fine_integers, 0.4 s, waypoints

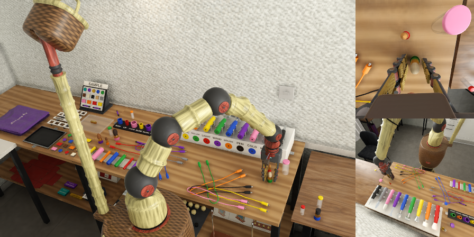R 582 -361 30, -1 1 -100, 2 -100 -1, 37. Base. Camera -702 -671 1319, 70 44 -57, 46 -88 -11
58215,-36096,3042,-31345,-319,102,3672,0,0,0

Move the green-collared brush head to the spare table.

58263,-36135,3072,-31342,-318,99,1874,4,-10,0
